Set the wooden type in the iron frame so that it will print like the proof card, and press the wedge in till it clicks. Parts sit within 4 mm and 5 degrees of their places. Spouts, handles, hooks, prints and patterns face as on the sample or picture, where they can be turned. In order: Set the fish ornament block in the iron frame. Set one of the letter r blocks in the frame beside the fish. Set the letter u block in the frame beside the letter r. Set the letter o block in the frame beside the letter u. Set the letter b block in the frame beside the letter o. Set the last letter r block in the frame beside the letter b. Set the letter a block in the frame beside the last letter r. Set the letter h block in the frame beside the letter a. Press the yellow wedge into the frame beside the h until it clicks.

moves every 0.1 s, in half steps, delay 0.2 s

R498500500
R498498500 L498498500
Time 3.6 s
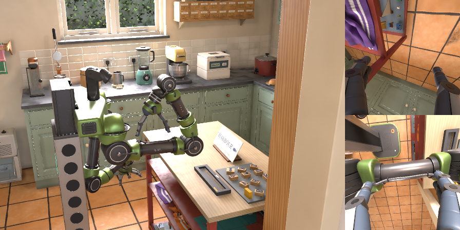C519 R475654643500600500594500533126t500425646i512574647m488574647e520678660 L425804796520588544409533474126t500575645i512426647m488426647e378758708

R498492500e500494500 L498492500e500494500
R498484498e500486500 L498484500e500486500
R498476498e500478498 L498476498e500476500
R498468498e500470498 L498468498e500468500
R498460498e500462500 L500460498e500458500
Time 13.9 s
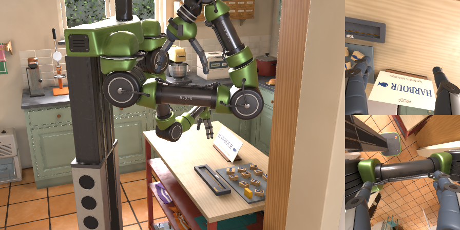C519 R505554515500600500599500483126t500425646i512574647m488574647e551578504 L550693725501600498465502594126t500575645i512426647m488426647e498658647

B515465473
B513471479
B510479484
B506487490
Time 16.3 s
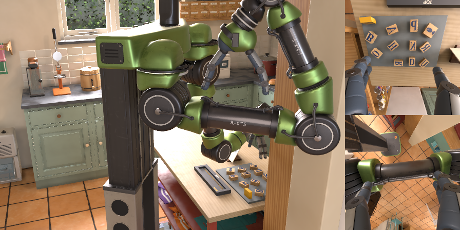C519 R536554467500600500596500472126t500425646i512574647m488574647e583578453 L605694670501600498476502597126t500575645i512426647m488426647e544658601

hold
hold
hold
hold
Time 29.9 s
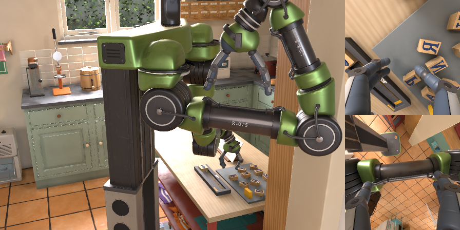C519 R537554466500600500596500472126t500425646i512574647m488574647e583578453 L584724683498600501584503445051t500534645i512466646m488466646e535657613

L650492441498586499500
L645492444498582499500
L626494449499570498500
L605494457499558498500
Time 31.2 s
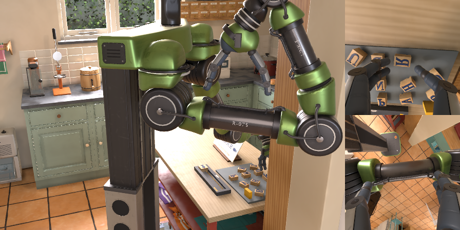C519 R537554466500600500596500472126t500425646i512574647m488574647e583578453 L620723669499600502529502404051t500534645i512466646m488466646e558646623

L499528502t500497500i500504500m500504500
L498528499t500496500i500505500m500505500
L498522499
Lt500496500i500505500m500505500
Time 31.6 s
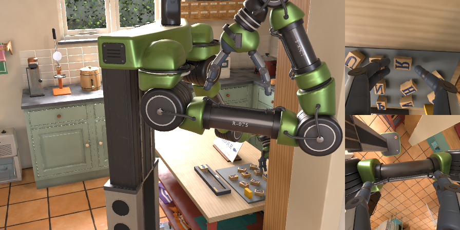C519 R537554466500600500596500472126t500425646i512574647m488574647e583578453 L620726669499600502528502404048t500533645i512468646m488468646e560644625

L498506499t500496500i500504500m500504500
Lt500498500i500502500m500502500
Lt500488497i500509498m500509498
L497494497t500479493i500516495m500516495
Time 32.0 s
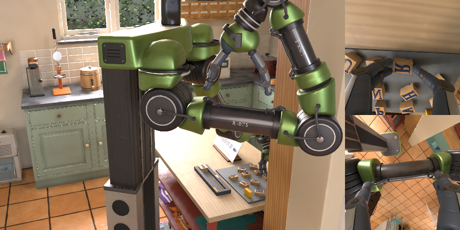C519 R537554466500600500596500472126t500425646i512574647m488574647e583578453 L621729670499600502528502404040t500529645i512472646m488472646e561644625

L494486498500498500500t500476491i500519494m500519494
L483472501500492500500t500478492
L467462507500482500500t500480493i500517495m500517495
L433460515501464498500t500481494
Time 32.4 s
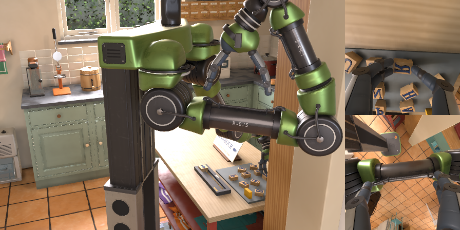C519 R537554467500600500596500472126t500425646i512574647m488574647e583578453 L620727670499600502530502405036t500527644i512473646m488474646e560645625

L399464523500446500500t500482495i500516496m500516496
L365476530500428500500t500483495
L343486536500414500500m500515496
L330494538500404500500i500515496
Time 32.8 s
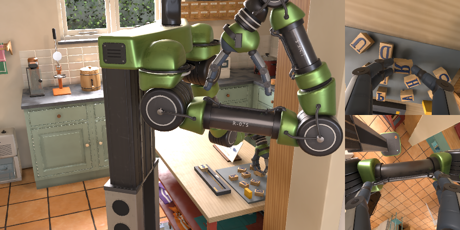C519 R537554466500600500596500472126t500425646i512574647m488574647e583578453 L608722673499600501552502414036t500527644i512473646m488474646e548652619

L325496541500398500500
L323498540500394500500t500484495i500514496m500514496
L322498542500394500500t500484496
L323498540502394501500
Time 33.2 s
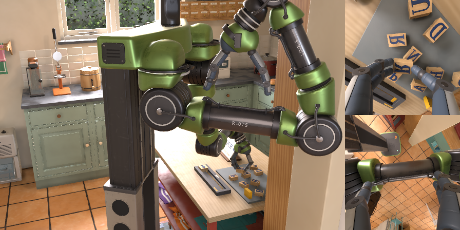C519 R537554466500600500596500472126t500425646i512574647m488574647e583578453 L581722680499600500588501452036t500527644i512473646m488474646e533658608

L329498540502396501500
L347498535501406502500
L372500528501422502500
L410500521501444502500
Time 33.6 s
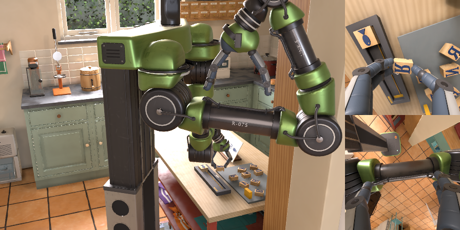C519 R537554466500600500596500472126t500425646i512574647m488574647e583578453 L555722686499600499600501506036t500527645i512474646m488474646e525661600

L444502512499466502500t500485496i500513497m500513497
L470500508500482500500
hold
L494498500502498501500
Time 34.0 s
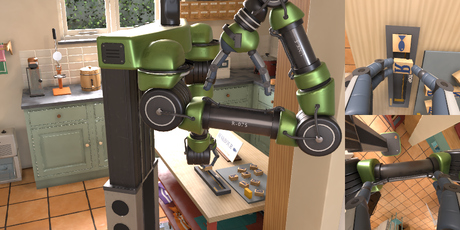C519 R537554466500600500596500472126t500425646i512574647m488574647e583578453 L544722688498600499595502530036t500527645i512473646m488474646e524661598

Lt500486496m500512497
Li500512497
L498498499
hold
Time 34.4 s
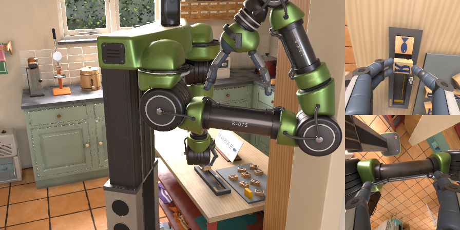C519 R537554466500600500596500472126t500425646i512574647m488574647e583578453 L543722689498600500595502531036t500527645i512473646m488474646e524661597

L498502501
L497506503
L497510503
L498512501
L498514499
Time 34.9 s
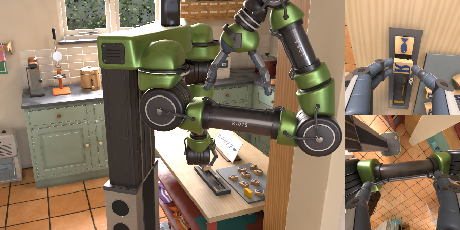C519 R537554466500600500596500472126t500425646i512574647m488574647e583578453 L543723689498600500595502531036t500527645i512473646m488474646e524661598

L498516499
L498516501
L497514503
L495514503
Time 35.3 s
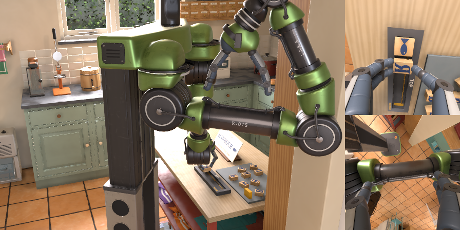C519 R537554466500600500596500472126t500425646i512574647m488574647e583578453 L543726689498600500595502531036t500527645i512473646m488474646e524661598

L494512505
L494512506
L496512507
L496510505
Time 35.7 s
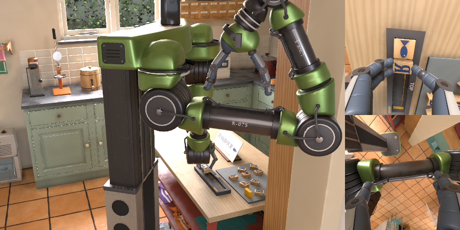C519 R537554466500600500596500472126t500425646i512574647m488574647e583578453 L543727690498600500595502531036t500527645i512473646m488474646e524661599

hold
L497502503
hold
hold
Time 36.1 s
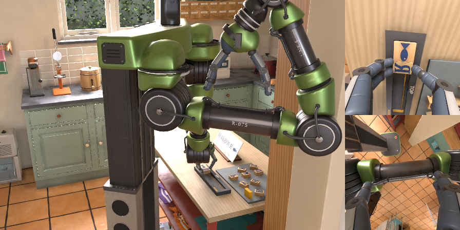C519 R537554466500600500596500472126t500425646i512574647m488574647e583578453 L543729691498600499595502531036t500527645i512473646m488474646e524661600

hold
Lt500491498i500508498m500508498
L497498503t500498500i500502500m500502500
Lt500501500i500499500m500499500
L498496501t500502500i500498500m500498500
L498488501t500503500i500497500m500497500
L502478499500502500500t500504500i500495500m500495500
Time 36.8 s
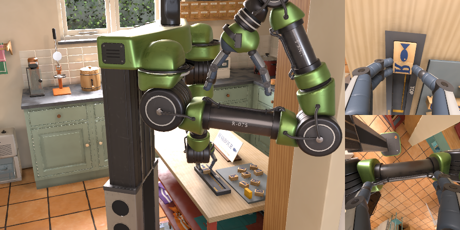C519 R537554466500600500596500472126t500425646i512574647m488574647e583578453 L542729691498600500595502531040t500529645i512472647m488472647e524661601

L517474499500506500500t500504500
L537474501500514500500t500504500i500496500m500496500
L574480506500526500500
L608486510500536500500
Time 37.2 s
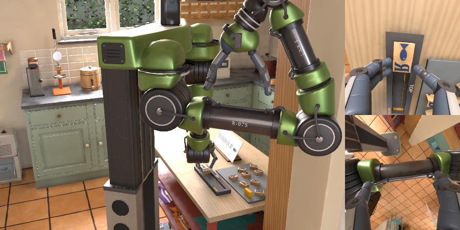C519 R537554466500600500596500472126t500425646i512574647m488574647e583578453 L544726691498600500596502529048t500533645i512468647m488468647e524661601

L642492514498546499500
L664492519500552500500
L676492518498554499500
L681492517500554500500
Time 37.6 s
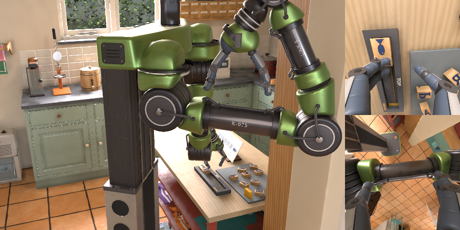C519 R537554466500600500596500472126t500425646i512574647m488574647e583578453 L560724693497600500599503511051t500535645i512466647m488466647e529659609

L681490518501552498500
L675490516501548498500
L655490514501542498500
L629490510499534498500
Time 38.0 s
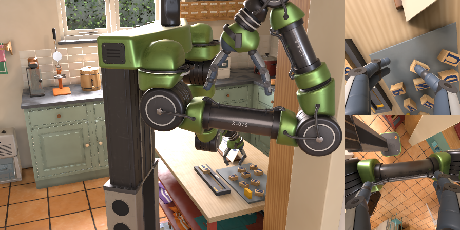C519 R537554467500600500596500472126t500425646i512574647m488574647e583578453 L588723697497600500598503482051t500535645i512466647m488466647e541652623

L590492507501522498500
L553492504501514498500
L525496501
hold
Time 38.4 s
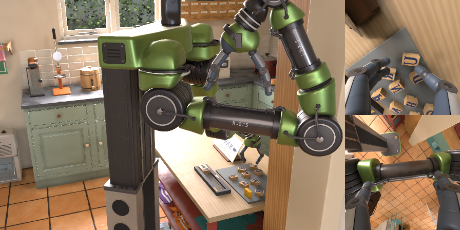C519 R537554466500600500596500472126t500425646i512574647m488574647e583578453 L608723698497600501594503465051t500535645i512466647m488466647e551644632

hold
hold
hold
L498504499501498498500
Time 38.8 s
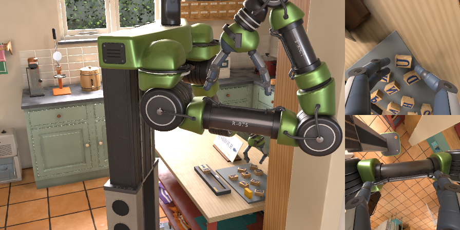C519 R537554466500600500596500472126t500425646i512574647m488574647e583578453 L610722699498600501593503463051t500535645i512466647m488466647e552643633

L498512499501496498500
L497522497
L497528497498496499500t500496500i500504500m500504500
L497528497i500505500m500505500
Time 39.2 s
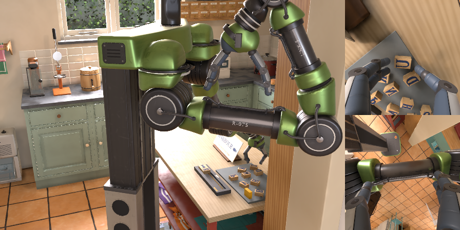C519 R537554466500600500596500472126t500425646i512574647m488574647e583578453 L611724699498600501593502464051t500535645i512466647m488466647e552643633

L496524499t500496500i500505500m500505500
L498516499t500496500i500505500m500505500
Lt500496500i500504500m500504500
Lt500498500i500502500m500502500
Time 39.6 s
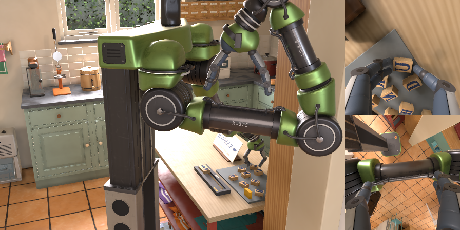C519 R537554466500600500596500472126t500425646i512574647m488574647e583578453 L610729699498600500594502466042t500530645i512471647m488471647e553641635

Lt500488497i500510498m500510498
Lt500478492i500518494m500518494
Lt500476491i500519494m500519494
Lt500479493
Lt500481494i500516495m500517495
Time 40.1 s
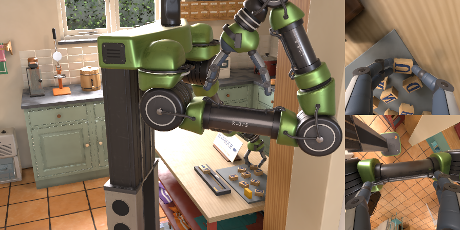C519 R537554466500600500596500472126t500425646i512574647m488574647e583578453 L611729699498600500594502466036t500527644i512474646m488474646e554640636

Lt500483495i500515496m500515496
R495490496e501492502 L497488497t500484495i500514496e501492498
R494474498e501476502 L497472497t500485496m500514496e501476498
R496454499e501456502 L496452499e499462496
R496438499e501440502 L496436499e497454495
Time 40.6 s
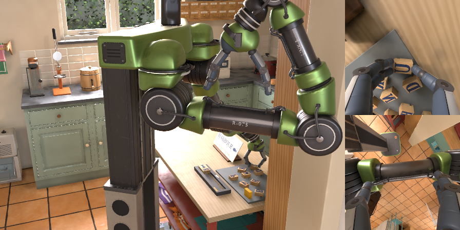C519 R537552466500600500596500472126t500425646i512574647m488574647e583577453 L611728699498600500594502466036t500527644i512474646m488474646e554640635

R496438499e501440502 L496434499e499450496
R495440496e501442502 L498438499e499446498
R495446496e499448502 L499444498t500485496i500513497m500513497e502446501
R497448497e499450502 L499446498e502446501
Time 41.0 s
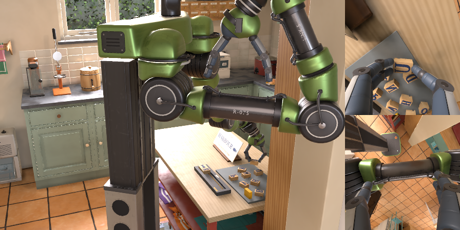C519 R537543467500600500596500472126t500425646i512574647m488574647e583567453 L610718699498600500594502466036t500527644i512474646m488474646e553633635

R497454497e499456502 L499450498e503444503
R496466499e499470504 L498464499e504444507
Lt500486497i500512497e506458508
hold
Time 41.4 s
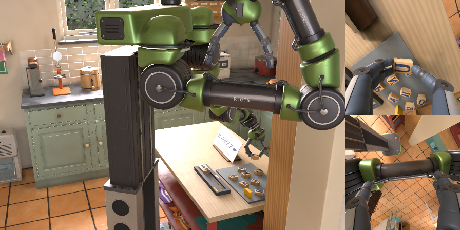C519 R537535466500600500596500472126t500425646i512574647m488574647e583560453 L611711699498600500594502466036t500527644i512474647m488474647e553625635

hold
Lt500487496m500511497
R497500497 L497496497i500511497
hold
Lt500488497
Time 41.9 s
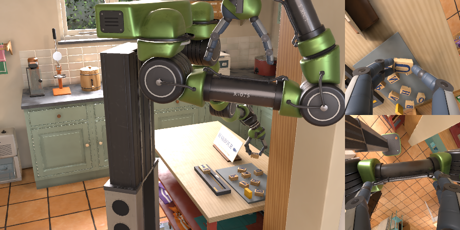C519 R537535467500600500596500472126t500425646i512574647m488574647e583559453 L611710699498600500594502466037t500528645i512474646m488474646e554622636

L494498498502502499500
L492498498502506499500
L479500494502522499500
L464502489500540500500
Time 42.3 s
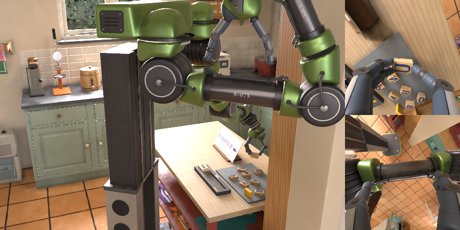C519 R537535466500600500596500472126t500425646i512574647m488574647e583559453 L610710698498600501594502465037t500528645i512474646m488474646e553622635

L442506484500564500500
L423510479500584500500
L409512476500600500500
L402514472500608500500
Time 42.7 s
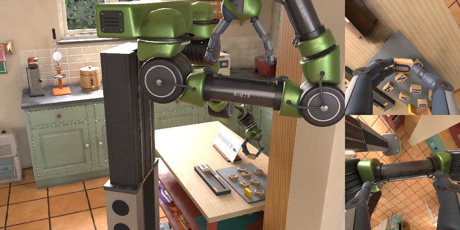C519 R537535466500600500596500472126t500425646i512574647m488574647e583559453 L603712697499600502580502440037t500528645i512474646m488474646e551623636

L398514471498612499500
L396514470498614501500
L394514470502614501500
L395514468506612502500
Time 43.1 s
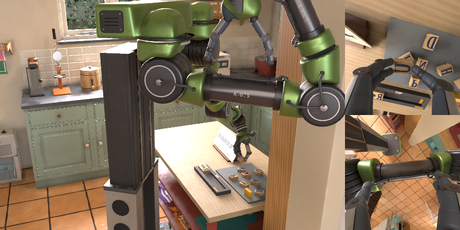C519 R537535466500600500596500472126t500425646i512574647m488574647e583559453 L588714693501600503533503406037t500528645i512474646m488474646e548623636

L395514468510612501500
L395512468514610502500
L394512470510610503500
L394514470502610507500
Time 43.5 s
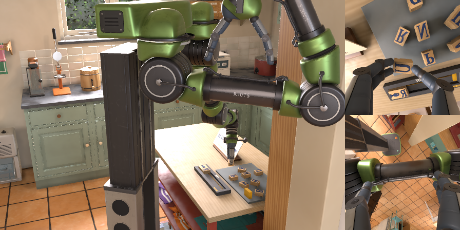C519 R537535466500600500596500472126t500425646i512574647m488574647e583560453 L573717689504600507474507404037t500528645i512474646m488474646e542630628

L396516472495608511500
L397518473490606512500
L407518476491594510500
L418514479494582506500
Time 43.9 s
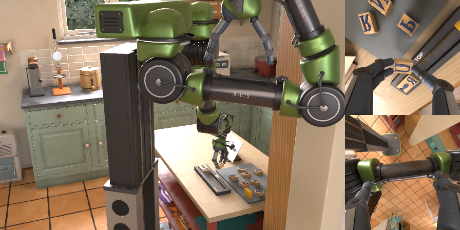C519 R537535466500600500596500472126t500425646i512574647m488574647e583559453 L557719685504600504426506433037t500528645i512474646m488474646e537636618

L440510484497560503500
L460504488499540502500
L477502493
hold
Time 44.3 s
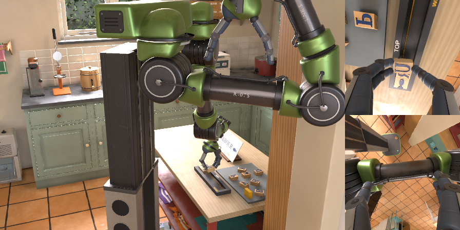C519 R537535466500600500596500472126t500425646i512574647m488574647e583560453 L546721682502600500406502465037t500528645i512474646m488474646e533639611

hold
hold
hold
hold
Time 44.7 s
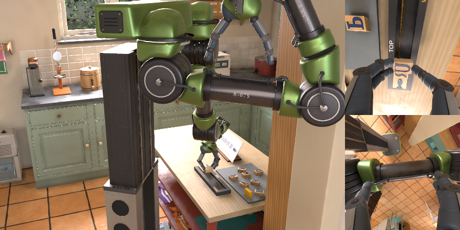C519 R537535466500600500596500472126t500425646i512574647m488574647e583560453 L545722682502600500405502468037t500528645i512474646m488474646e533639610

hold
L500500500
L502504501
L502510501502502501500
L500512500
L498514499
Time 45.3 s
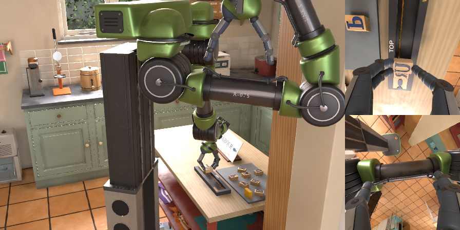C519 R537535466500600500596500472126t500425646i512574647m488574647e583560453 L546723682502600500405502469037t500528645i512474646m488474646e533639611

L498514499
L498514501
L498514501
L497514503
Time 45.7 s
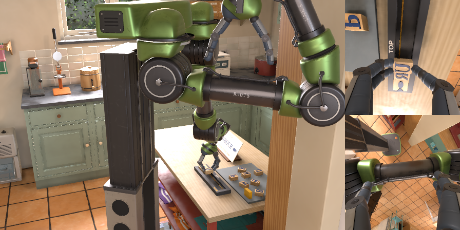C519 R537535466500600500596500472126t500425646i512574647m488574647e583559453 L546725682501600501405502469037t500528645i512474646m488474646e533639611

L496512505
L494512505
L494512506
L496510507
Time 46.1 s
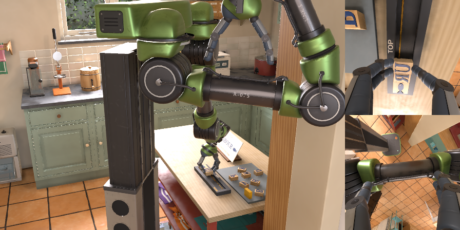C519 R537535466500600500596500472126t500425646i512574647m488574647e583559453 L545727683501600501405502469037t500528645i512474646m488474646e534638613

L496506505
hold
hold
hold
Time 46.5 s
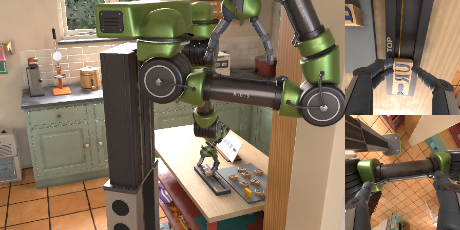C519 R537535466500600500596500472126t500425646i512574647m488574647e583559453 L545729684502600501405502469037t500528645i512474646m488474646e534638615

L498498501t500490498i500509498m500509498
Lt500496499i500503499m500503499
Lt500501500i500499500m500499500
L498496501t500502500i500498500m500498500
L498488499t500503500i500497500m500497500
L501478496501498498500t500504500i500496500m500496500
L512476487501494498500t500505500i500495500m500495500
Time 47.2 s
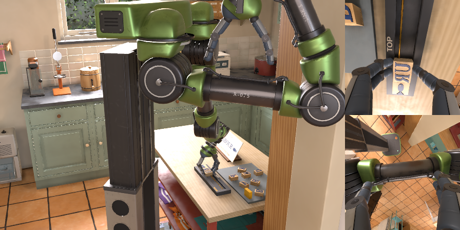C519 R537535466500600500596500472126t500425646i512574647m488574647e583559453 L545728684502600501405502469041t500530645i512472647m488472647e534638615

L532478476501488498500m500495500
L565482459501478498500i500497500m500497500
L595488441502468499500
L624490423503458497500
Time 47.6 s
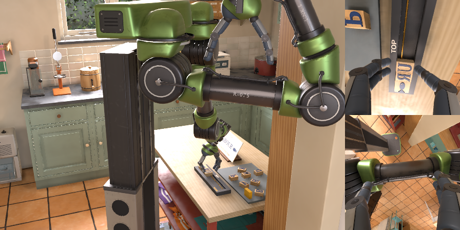C519 R537535466500600500596500472126t500425646i512574647m488574647e583560453 L551725680502600501407503462051t500535645i512467647m488467647e534639612

L642492412506452495500
L650490406507450492500
L655490403505448489500
L658490402501448490500
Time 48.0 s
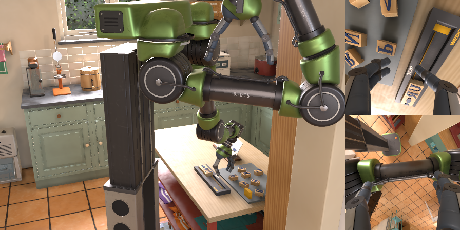C519 R537535466500600500596500472126t500425646i512574647m488574647e583560453 L570724670503600505418506444051t500535645i512466647m488467647e538639608

L658492402496446493500
L659492402492446498500
L654494405489446503500
L636496416488450505500
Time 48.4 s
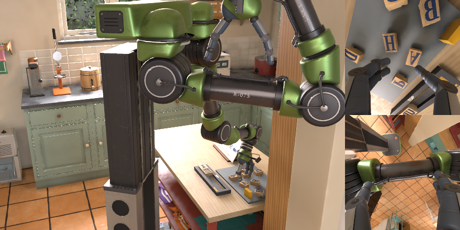C519 R537535466500600500596500472126t500425646i512574647m488574647e583559453 L595723655505600507437509423051t500535645i512466647m488467647e545638606

L613496430490456505500
L580496451493468502500
L549494469496480501500
L522496482
